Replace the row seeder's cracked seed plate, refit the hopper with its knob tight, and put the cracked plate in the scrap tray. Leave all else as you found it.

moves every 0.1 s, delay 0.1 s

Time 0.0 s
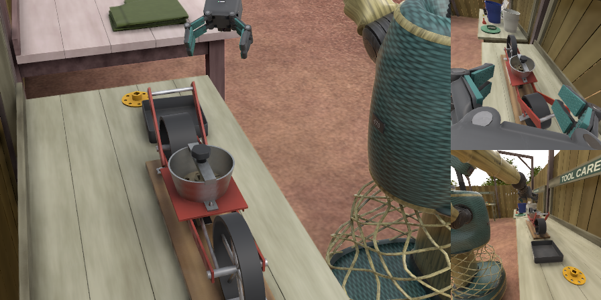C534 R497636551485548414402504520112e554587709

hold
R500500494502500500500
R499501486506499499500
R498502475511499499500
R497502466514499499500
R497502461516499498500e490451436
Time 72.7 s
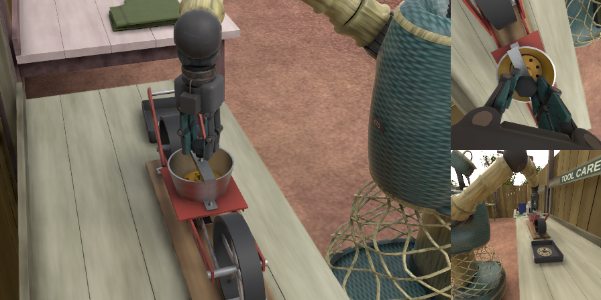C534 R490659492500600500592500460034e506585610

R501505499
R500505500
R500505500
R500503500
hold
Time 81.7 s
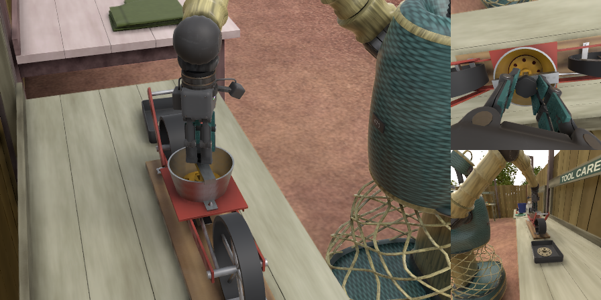C534 R490662492500600500477500403034e518569604

R501501499500551500500e526477483
R501501499500551500500e526479482
R501501499500550500500
R501501499500550500500e529481478
R501501499500537500500
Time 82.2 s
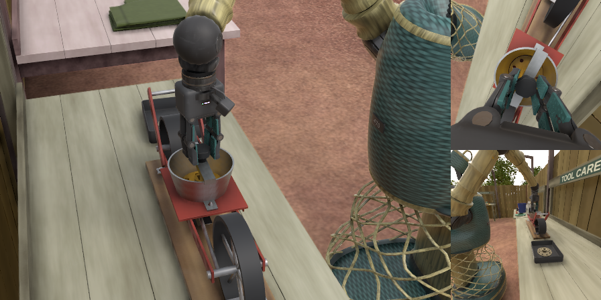C534 R490662492500600500407500464034e533557594

R500501499500517500500
hold
hold
R500500500500500500500
hold
hold
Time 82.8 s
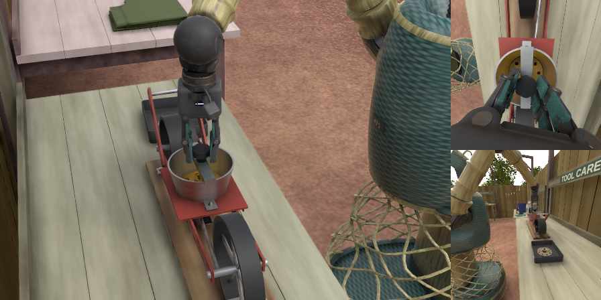C534 R490662492500600500400500498034e539553590

hold
R500501499500491500512
R501501499500481500500
R500501499501466500500e480513513
R500500499500453500500
R499500500500448500500e470522521
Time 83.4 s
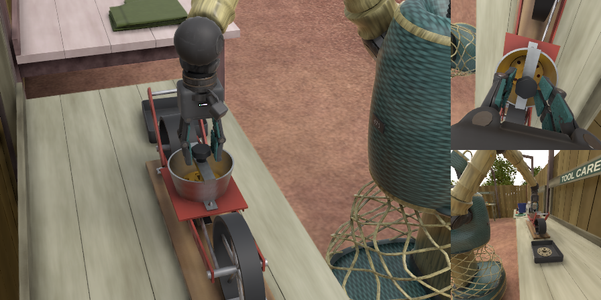C534 R491662492500600500405500469046e534556593

R500500501500447500500
R501500500500446500500e472524518
R501500500500447500500
R499500500500447500500e476525513
R500500500501446500500e476527512
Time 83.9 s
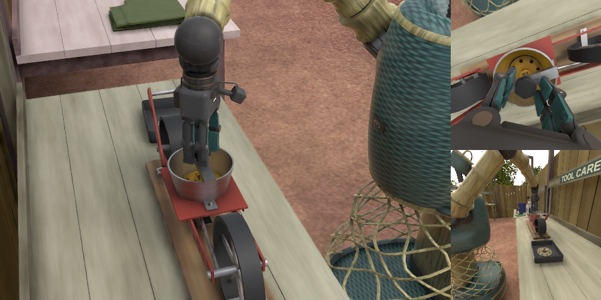C534 R491662492500600500476500403046e519568603

R500500500501447500500
R500500500500447500500e481524509
R501500499500447500500e481525508
R500501500500447500500e483525506
R500500500500447500500e485523506
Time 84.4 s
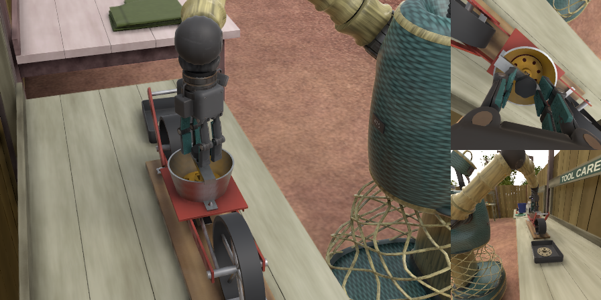C534 R491662492500600500571500430046e507582609

R500500500500446500500e486523504
R500500500500447500500e487522503
R500501500501447500500e487522502
R500500500501446500500
R500500499500447500500e490520502
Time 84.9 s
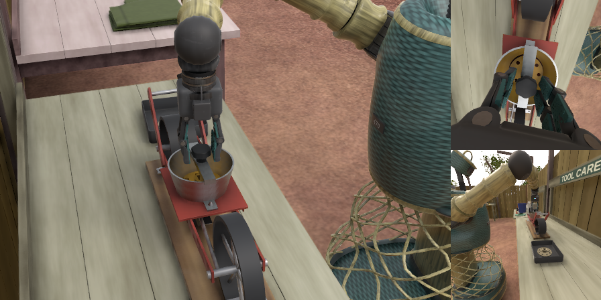C534 R490662492500600500597500524046e500595611

R501500500500448500500e490522502
R500501500500449500500
R500500499500449500500e492518500
R501500500500449501500
R500500500500449501500e493517500
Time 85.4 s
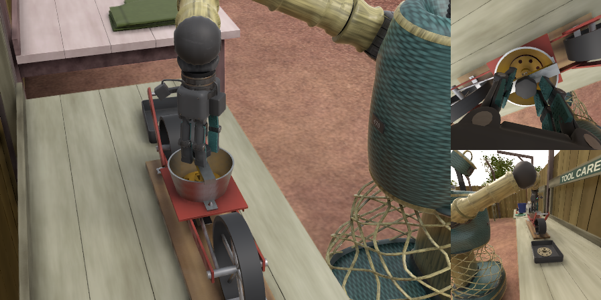C534 R490662492500600500533500595046e495605612

R500499500501449500500
R500501500501450500500e494517499
R501500500500449500500
R500500500500449500500e495516499
R500499500500449500500
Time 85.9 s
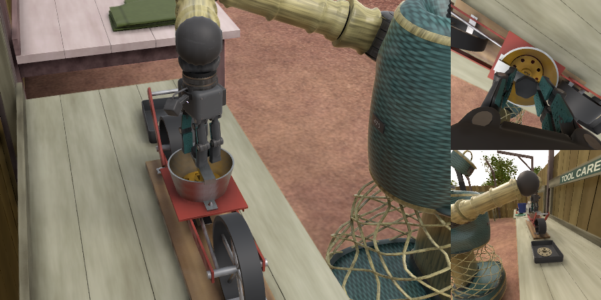C534 R491662492500600500440500580046e491614612

R500501499500473500460e497509499
R500500500500514500460
R501500500500542500460e504488500
R500499500500551500490e504488501
R500499500500553500490
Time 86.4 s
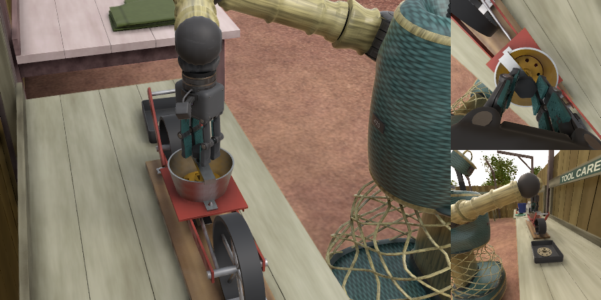C534 R491662492500600500429500571035e491615612

R500499500500551500490e506483501
R500500500500551500500
R500500500500551500500e506484500
R500500500500551500500
R500500500499551500500e507483500
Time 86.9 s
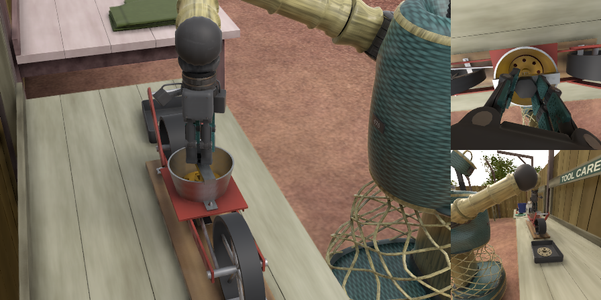C534 R490662492500600500521500598034e494607612

R500500499499552500500e507485500
R500500499499551500500
R500500499499551500500e509482500
R500500499499551500500
R500500499499550500500e510481498
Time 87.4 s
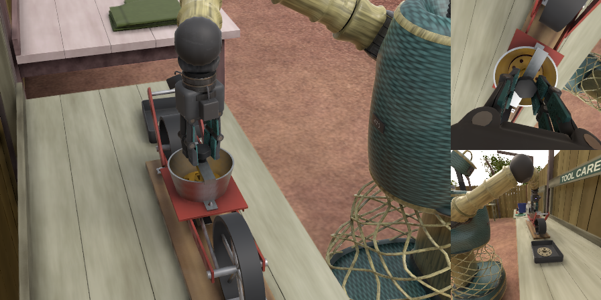C534 R491662492500600501593500537034e499597611

R500500499499551500500e510482498
R500500499499551501500e512480497
R500500499499551501500
R500500499499551501500e515477495
R500500499500551501500
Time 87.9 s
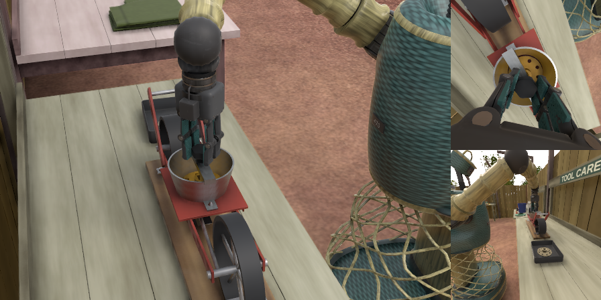C534 R491662492500600500583500444034e505585609

R500500499500551501500e517477493
R500500499500551501500
R500500499500551501500e520476491
R500500499500551501500
R500500499500551501500e523476488
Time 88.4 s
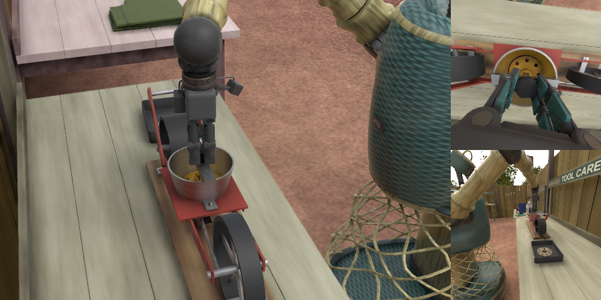C534 R491662492500600500500500400034e515573605

R500500499500551501500
R500500500500552501500e526477485
R500501500500551501500
R500501500500551501500e528478481
R500501500500551501500
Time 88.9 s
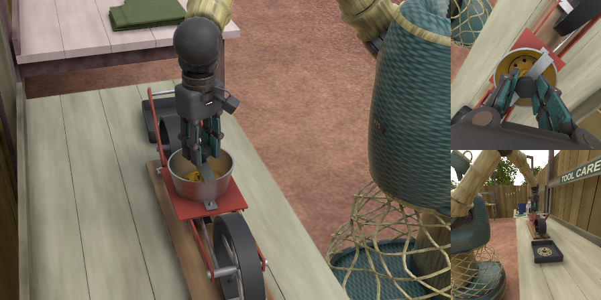C534 R491662492500600500417500445034e528560597

R500501500500540500500e524485483
R500501500500519501500
hold
hold
R500500500500500500500
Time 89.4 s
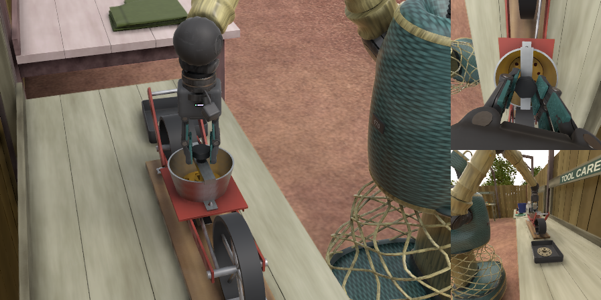C534 R490662492500600500400500498034e537554591

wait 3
R500500500500491500512
R501500500500481501500
R501501500500469501500e482511512
R500500500501457500500
R500500500500451501500e474520517
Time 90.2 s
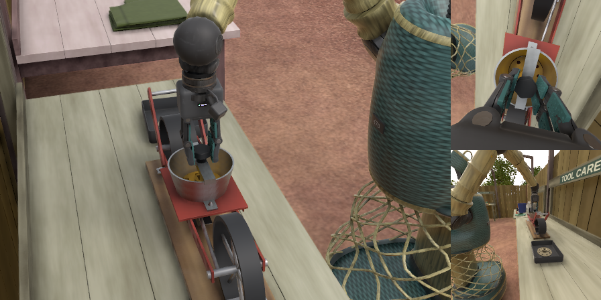C534 R490662492500600500404500471034e533557594

R500500500500451501500
R500500500500451500500e474523516
R500500500501451500500
R500501500501451500500e477524513
R501500500500451500500
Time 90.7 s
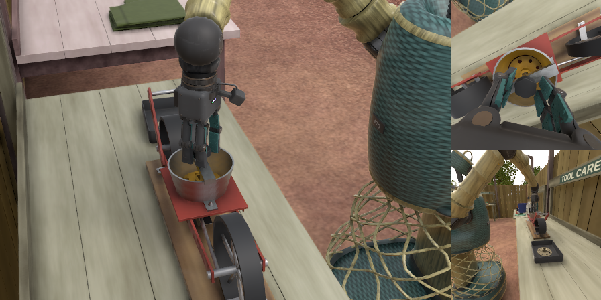C534 R490663492500600500467500406046e520568603

R500500500500452500500e480523511
R500500500500451500500
R500500500501452500500e482523507
R500500500501451500500
R500500500500451500500e485522505
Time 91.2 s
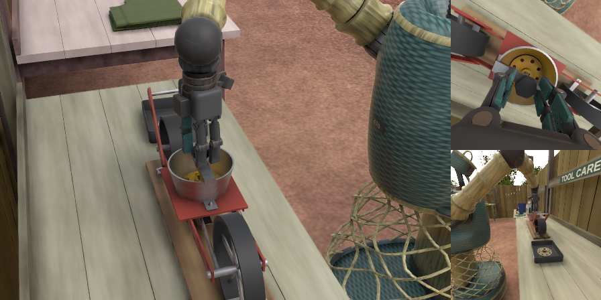C534 R491662492499600500556500417046e509581608

R501500499500451500500
R500500500500452500500e487521503
R500500500501452500500
R500501500501452500500e488521502
R500500500500458500460
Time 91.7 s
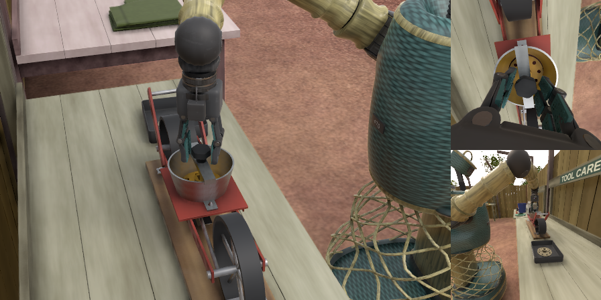C534 R490663492500600500600500497046e501592611

R500500500500491500460
R501500500500527500460e506490498
R500500499500544500490
R500500499500547500490e511481497
R500500499500547500490e510482496
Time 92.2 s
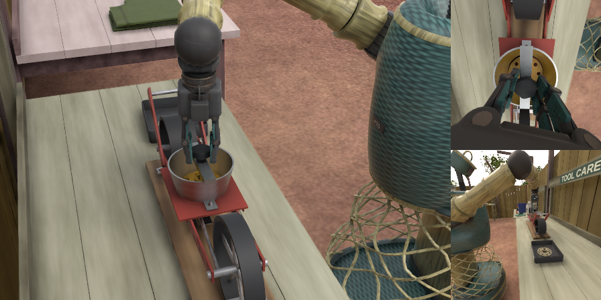C534 R491663492500600500600500494034e502592611

R500500499500547500500
R500500499500547500500e513480495
R500500499500547500500
R500500499500547500500e515479494
R500500499500546500500
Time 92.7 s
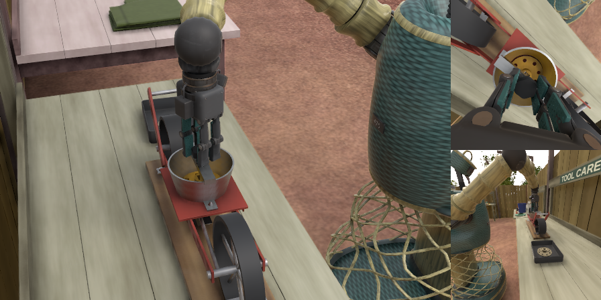C534 R491663492500600500558500419034e508581608

R499500499500541500500e515482493
R499500499500536500500
R499500499500534501500e514485494
R500500499500534501500
R500500500500534501500
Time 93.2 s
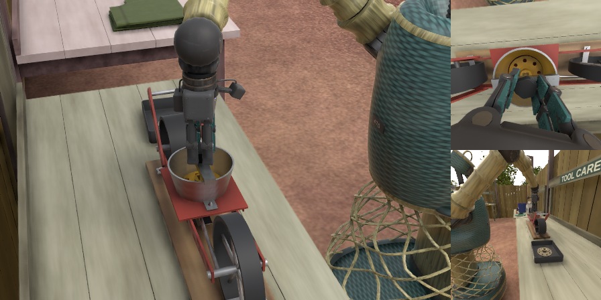C534 R491663492500600500486500401034e516572604

R500500500500535500500e515484492
R500500500499535500500
R500500500500491500500
hold
hold
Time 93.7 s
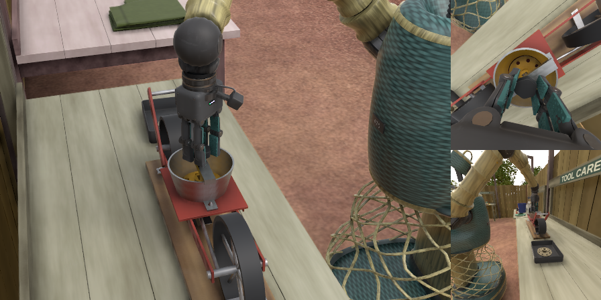C534 R491663492500600500449500414034e522566601

hold
hold
R500500500500505500500e501500500
R500500500500512500500e505496498
R500500500500518501500
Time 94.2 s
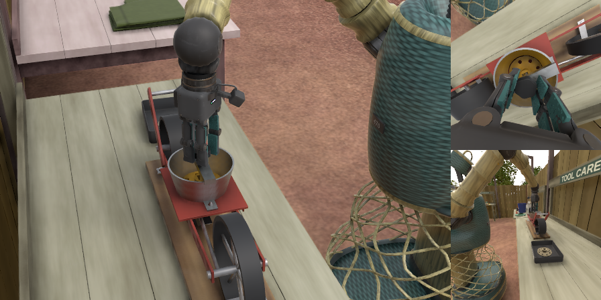C534 R491663492500600501454501411034e521567602

R500500500500518501500e509492495
R500500500500512500500
hold
hold
R500500500499503501526
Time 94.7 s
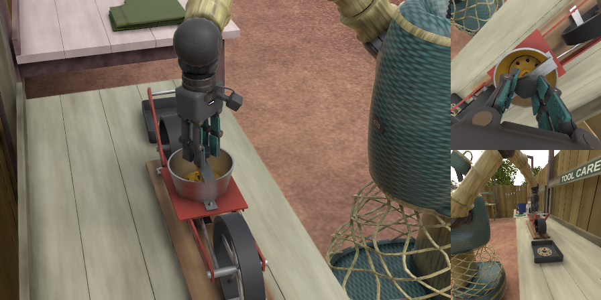C534 R491663492501600501437501422034e524565600

hold
hold
hold
R500498500500501500509
R500490500
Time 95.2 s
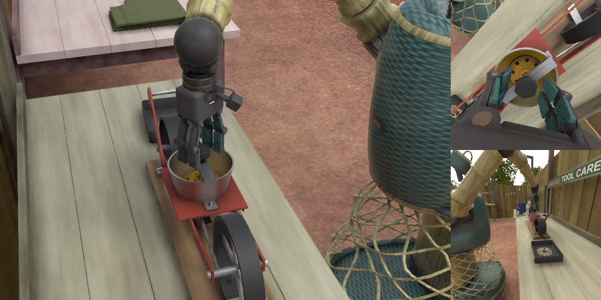C534 R491663492500600500436500424060e524564600

R501479500500500500518
R505467504e509490509
R509459508500500500525e512487515
R513459514e515484519
R516464517501500500514e516484520
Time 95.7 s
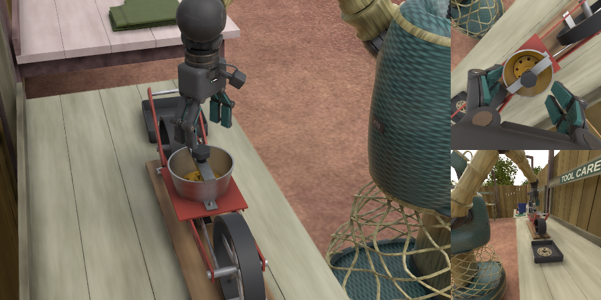C534 R492649494500600500435500424098e528559604

R514475514
R509485509
R504492504
hold
hold
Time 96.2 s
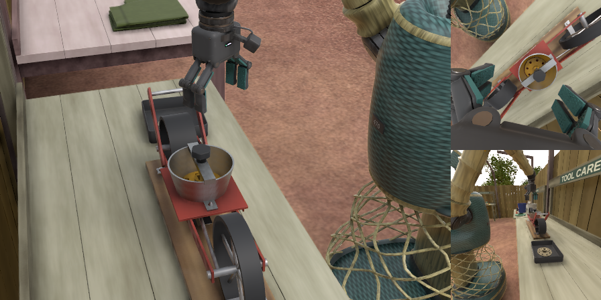C534 R498637500500600501435500424112e535553612

R500500500
hold
hold
hold
hold
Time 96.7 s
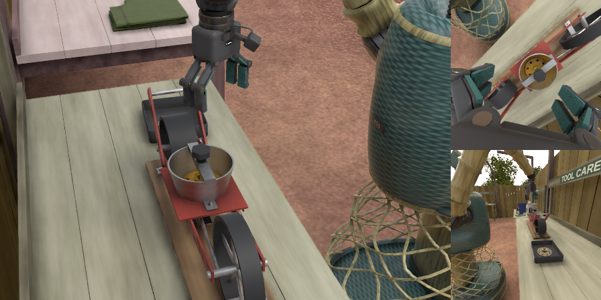C534 R498636500500600501435501424112e535553612

hold
hold
hold
hold
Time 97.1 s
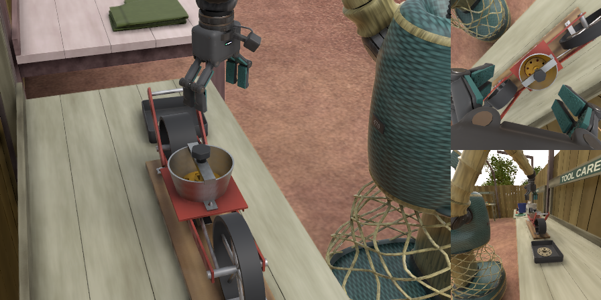C534 R498636500500600501435501424112e535553612

hold
hold
hold
hold
hold
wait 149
done
